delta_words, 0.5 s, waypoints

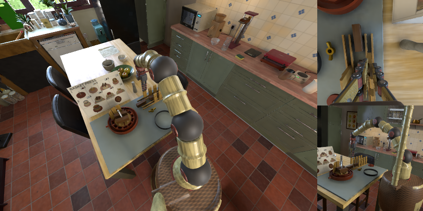R -133 743 698, 0 100 0, -57 0 82, 9. Base. Camera 911, 0 83 56, 100 0 0

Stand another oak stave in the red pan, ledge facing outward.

R left 76 up 104 near 88 cw 31 close 9 B500500500
